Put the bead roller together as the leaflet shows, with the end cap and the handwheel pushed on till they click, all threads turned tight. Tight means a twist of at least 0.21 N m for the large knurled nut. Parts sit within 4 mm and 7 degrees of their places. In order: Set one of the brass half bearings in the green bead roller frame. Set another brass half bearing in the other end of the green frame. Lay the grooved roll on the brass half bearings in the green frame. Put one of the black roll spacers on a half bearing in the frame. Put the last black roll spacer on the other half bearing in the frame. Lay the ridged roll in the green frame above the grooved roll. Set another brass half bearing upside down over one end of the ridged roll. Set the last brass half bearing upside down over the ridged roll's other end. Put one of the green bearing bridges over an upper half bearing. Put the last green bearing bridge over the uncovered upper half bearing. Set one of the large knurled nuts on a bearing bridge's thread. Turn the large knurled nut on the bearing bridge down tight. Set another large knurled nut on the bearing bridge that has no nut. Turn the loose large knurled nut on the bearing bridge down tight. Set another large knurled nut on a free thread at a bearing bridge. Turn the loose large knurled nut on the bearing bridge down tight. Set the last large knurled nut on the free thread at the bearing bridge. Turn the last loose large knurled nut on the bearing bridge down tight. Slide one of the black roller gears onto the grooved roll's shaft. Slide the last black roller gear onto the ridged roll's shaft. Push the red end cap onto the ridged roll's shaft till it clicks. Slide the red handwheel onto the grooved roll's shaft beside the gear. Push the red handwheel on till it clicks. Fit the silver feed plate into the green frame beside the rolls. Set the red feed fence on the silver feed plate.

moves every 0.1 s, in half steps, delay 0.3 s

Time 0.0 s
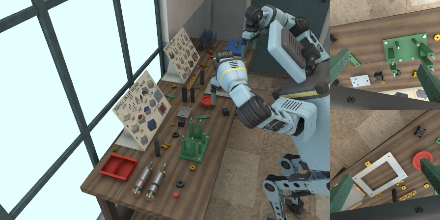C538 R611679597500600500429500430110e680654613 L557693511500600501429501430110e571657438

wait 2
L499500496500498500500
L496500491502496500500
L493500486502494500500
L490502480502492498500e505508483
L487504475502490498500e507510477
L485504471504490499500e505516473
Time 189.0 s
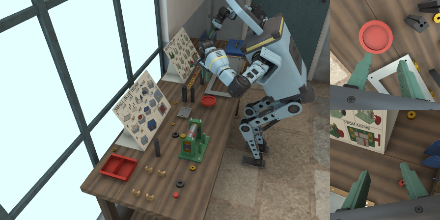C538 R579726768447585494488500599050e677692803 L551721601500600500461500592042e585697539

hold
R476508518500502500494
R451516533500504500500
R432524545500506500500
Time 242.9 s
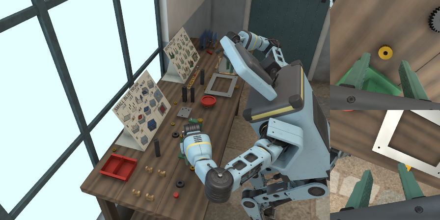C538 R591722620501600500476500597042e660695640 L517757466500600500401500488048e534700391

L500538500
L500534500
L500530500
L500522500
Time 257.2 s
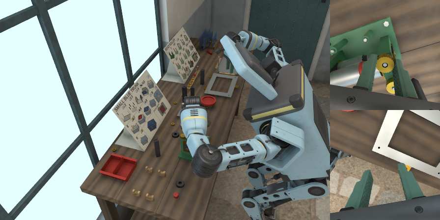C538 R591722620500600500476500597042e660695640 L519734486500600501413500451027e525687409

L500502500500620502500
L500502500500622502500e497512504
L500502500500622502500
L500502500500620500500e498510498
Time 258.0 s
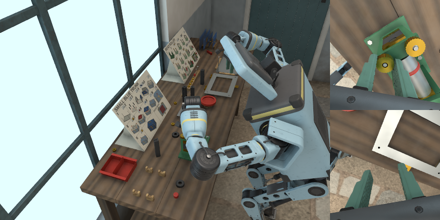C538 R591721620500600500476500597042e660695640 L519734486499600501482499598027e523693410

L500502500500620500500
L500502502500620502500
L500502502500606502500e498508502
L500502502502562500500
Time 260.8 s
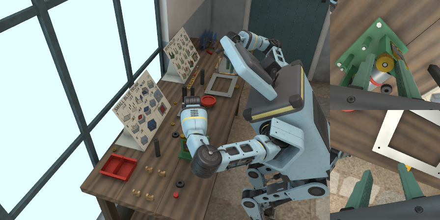C538 R591721620500600500476500597042e661695640 L519733486499600501409500459035e525688409

L500500500500380498500e505488497
L500500500500380500500
L500500500500380500500e506482499
L500500500502380500500
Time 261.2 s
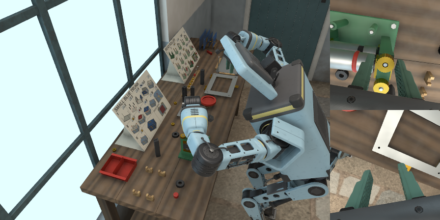C538 R591722620500600500476500597042e661695640 L519734486500600501475501403035e526685409

L500498500502380500500
L500500500500380498500e506482499
L500500500500382498500
L500500500500416500500
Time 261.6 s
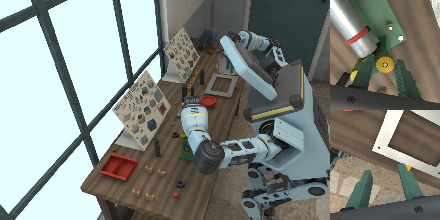C538 R591722620500600500476500597042e661695640 L519733486499600501551501414035e527682408

L500502500500462500481
L500504500
hold
hold
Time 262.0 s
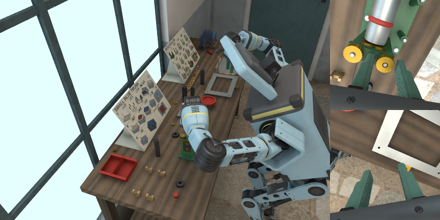C538 R591722620500600500476500597042e661695640 L519733486499600501597501476035e528679408

L500502500500502500500
L500502500500536500500
L500502500500584500500e496510499
L500502500500614502500
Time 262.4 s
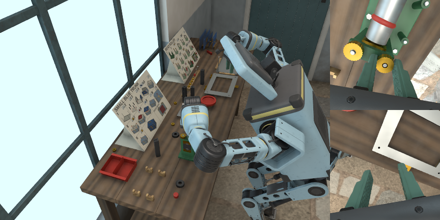C538 R591722620500600500476500597042e661695640 L519734486499600501598501479026e528679408

L500502500500620502500
L500502500500620502500e496514499
L500502500500620500500
L500502500500622500500e496512499
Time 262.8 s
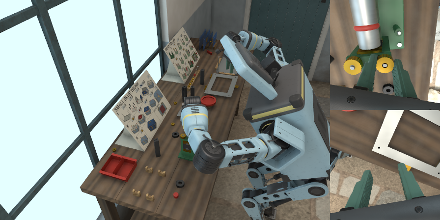C538 R591722620500600500476500597042e661695640 L519734486500600501558501419026e526682409

L500502500500622500500
L500502502500622500500
L500502502500620502500e496514501
L500502502500620502500
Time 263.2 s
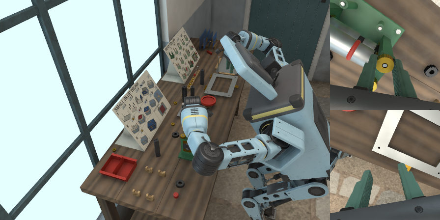C538 R591721620500600500476500597042e661694640 L519734486500600501473501404026e526685409

L500502502500620500500e498508500
L500502502500620500500
L500502502500622502500
L500502502500622500500e495514503
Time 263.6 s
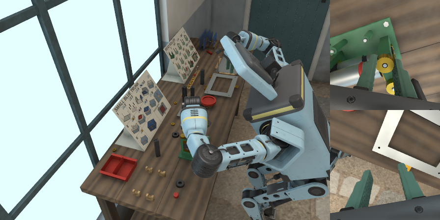C538 R591722620500600500476500597042e660695640 L519734486500600501408500461026e525688409

L500502502500620502500
L500502502500620502500e498506498
L502502502500620500500
L502502502500620500500
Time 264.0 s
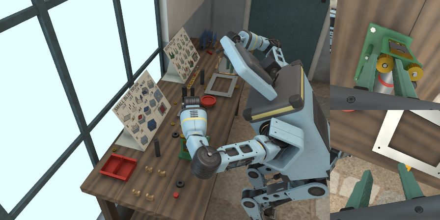C538 R591721620500600500476500597042e660695640 L519734486499600501412499548026e524691409

L502502502500622500500e498510502
L502502500500622500500
L502502500502620500500
L502502500502620500500e498514502
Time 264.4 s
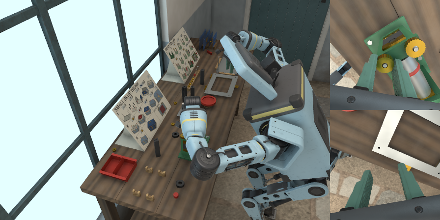C538 R591722620500600500476500597042e661695640 L519734486499600501471499596026e524692410

L502502500500620500500
L500502500500622500500e498510500
L500502500500620500500
L500502500500586500500
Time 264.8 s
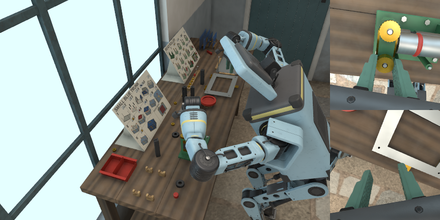C538 R591721620500600500476500597042e660695640 L519734486499600501557500582026e523695410

L500502500500536500500
hold
hold
L500502500500500500510
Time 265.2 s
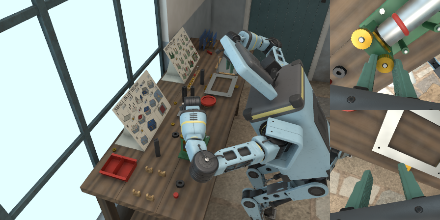C538 R591722620500600500476500597042e661695640 L519734486500600501597500525026e523697410

L500502500500500500508
hold
hold
L500498500500484500500
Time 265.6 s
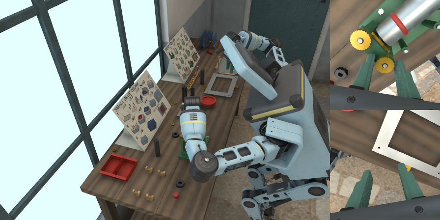C538 R591722620500600500476500597042e661695640 L519734486500600501597500524035e523697410

Re500500500 L500498500500440500500e503488496
L500496500500400500500
L500498500502382500500
L500500500500380500500e503488496
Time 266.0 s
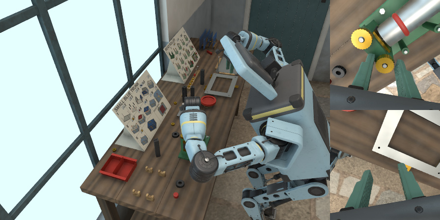C538 R591722620500600500476500597042e661695640 L519734486500600501591500542034e523696410

L500500500500380500500
L500498500500380500500e504482499
L500500500500380498500
L500498500500378498500
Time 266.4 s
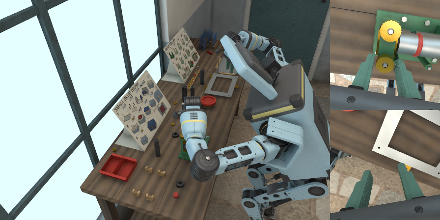C538 R591721620500600500476500597042e661694640 L519734486499600501525499597034e523694410

L500498500500378500500e503486496
L500502500500380500500
L500502502500380500500
L500502500500380498500e503492496
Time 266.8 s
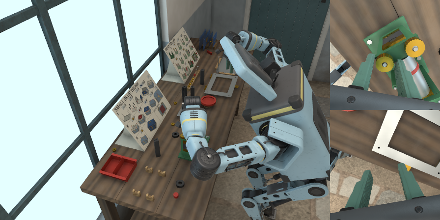C538 R591721620500600500476500597042e660695640 L519734486499600501449499586034e524692409

L500498500500380498500
L500498500500380500500e504484499
L500502500500380500500
L500500500500380500500e504486499
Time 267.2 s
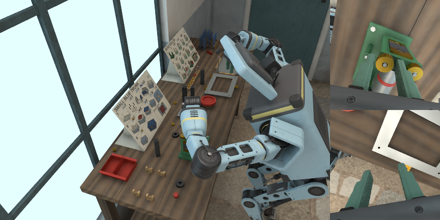C538 R591722620500600500476500597042e661695640 L519734486499600501401499514034e524690409

L500500500500380498500
L500498500500378498500e504486499
L500500500500380500500
L500500500500380500500e505486497
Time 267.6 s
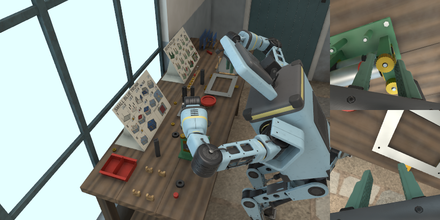C538 R591722620500600500476500597042e660695640 L519734486499600501435500424034e525686409

L500500500502380500500
L500500500500380500500e505486497
L500500498500380498500
L500500500500378498500e506482499
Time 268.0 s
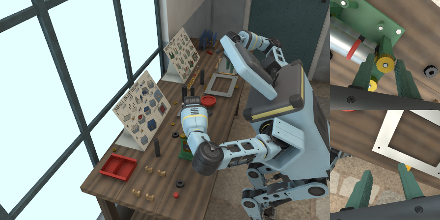C538 R591722620500600500476500597042e661695640 L519734486499600501519501402034e526684409

L500500500500378500500
L500500500500394500500
L500502500500440500500
L500504500500480500482
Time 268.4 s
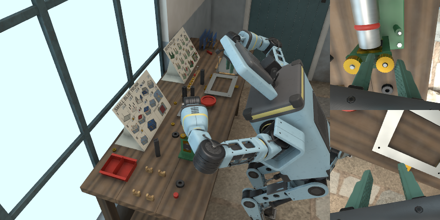C538 R591722620500600500476500597042e661695640 L519734486499600501589501454034e527680409

L500502500
hold
hold
L500502500500514500500
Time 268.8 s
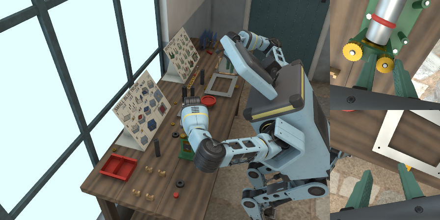C538 R591722620500600500476500597042e661695640 L519734486499600501598501480027e527680408

L500502500500556500500e500502500
L500502500500596500500
L500502500500612500500
L500502500500614500500e496512499
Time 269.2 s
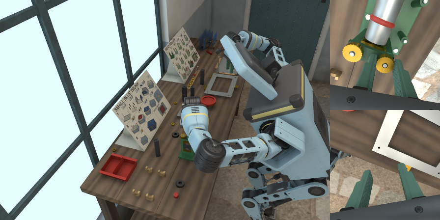C538 R591722620500600500476500597042e661695640 L519734486499600501593501463027e527680408

L500502500500614502500
L500502500500616502500
L500502500500614500500e496512499
L500502500500614500500
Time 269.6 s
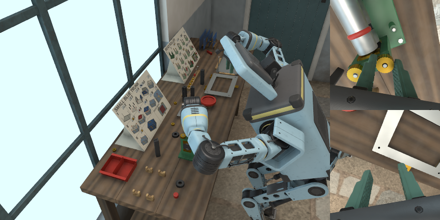C538 R592722620500600500476500597042e660695640 L519734486499600501534501406027e526683409

L500502502500614500500
L500502502500614500500e496512501
L500502502500612500500
L500502500500614500500
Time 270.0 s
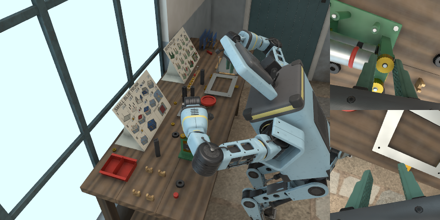C538 R591722620500600500476500597042e661695640 L519734486499600501452501412027e525686409

L500502500500614500500e497510504
L500502502500614502500
L500502502500614502500
L500502502500614500500e497508504
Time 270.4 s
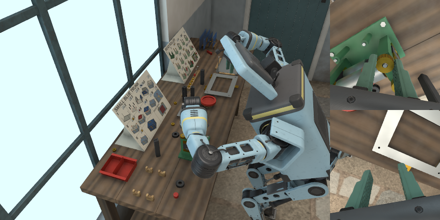C538 R591722620500600500476500597042e661695640 L519734486500600501403500478027e525688409

L500502502500614500500
L500502502500610502500
L500502500500596502500
L500502500502582500500e500504498
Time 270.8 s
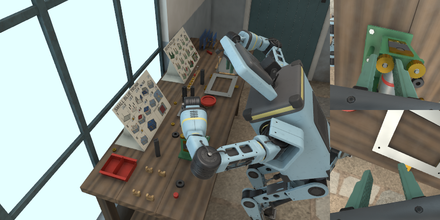C538 R592722620500600500476500597042e660695640 L519734486500600501419499558027e524691409

L500502500502578500500
L500502500500578500500
L500500500500578502500
L500500500500576502500e500502500
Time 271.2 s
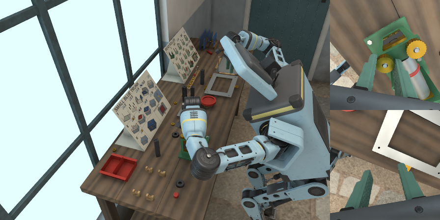C538 R591721620500600500476500597042e660695640 L519734486499600501471499596027e524692409

L500500500500578500500
L502500500500578500500
R500500500 L500500500500484500500e500500502
hold
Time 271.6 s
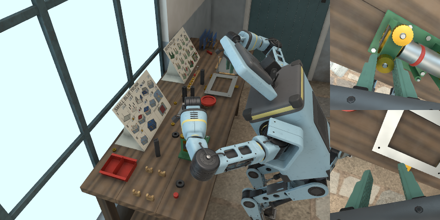C538 R592722620500600500476500597042e660695640 L519734486499600501527499596027e523694410

hold
hold
hold
L500500500500534500500
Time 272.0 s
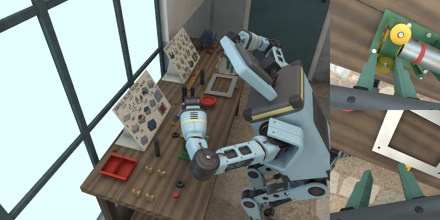C538 R592722620500600500476500597042e660695640 L519734486499600501521500598026e523694410

L500500500500568500500
L500500500500586500500e500502502
L500500500500582500500
L500500500502550500500
L500500500502518500500
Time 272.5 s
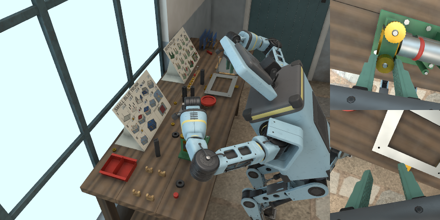C538 R592722620500600500476500597042e660695640 L519734486499600501549500587028e523695410

hold
hold
L500500500500502500516
hold
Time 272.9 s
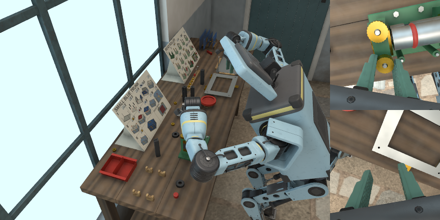C538 R592722620500600500476500597042e660695640 L519734486499600502573500569026e523695409

hold
hold
R484506501500496500506 L500488498500498500500
R453516503500490500500 L501466496500494500500
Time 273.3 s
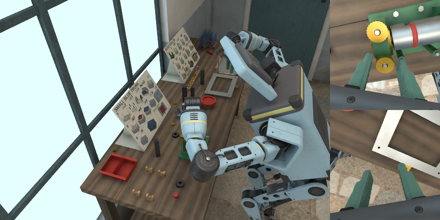C538 R592722620500600500476500597042e660695640 L519734486499600502573500568042e523695409

R419528506500480500500 L496452477500482500500
R392538509500468500500 L493456444498462500500
R378542508500460500500e401482495 L493468411498442498500e539490426
R374544507502452500500e394486489 L493480394500426498500
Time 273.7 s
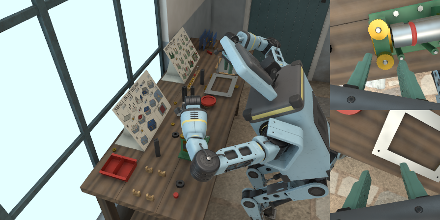C538 R587723620500600500472500596048e657694640 L519731486499600502572500569042e523694409

R374542507502448502500e392490480 L492488388500416500500
R372544509500448502500 L492492388498412500500
R371544511502448502500 L493494391498416498500
R372544509502450502500 L493494394498426498500
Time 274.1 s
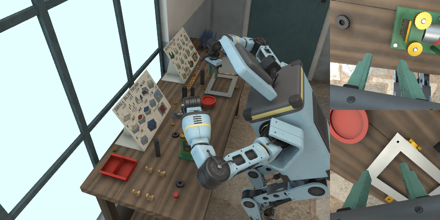C538 R559733623501600500442501582048e630690638 L518723466499600501532499595042e535693391

R378552508502454502500 L494496409498444500500
R386560510502462502500 L495496434498466500500
R414564509500472502500 L498498461498482500500
R456560505500484502500 L499500485
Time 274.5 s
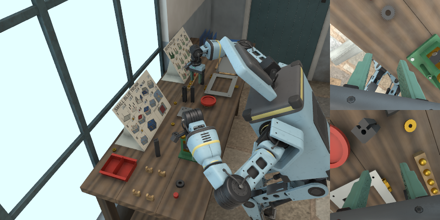C538 R535742624501600500419501558048e611692632 L516722445500600501478499598042e545697379

R485544503502494502500
R498518502502498502500
L500500500
R500498500
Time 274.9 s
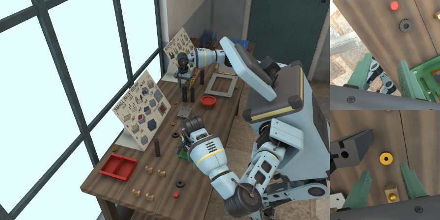C538 R517756626501600500408501539048e594700622 L515722435500600500462500592042e551699374

hold
R500510500
R500528500
R500542500
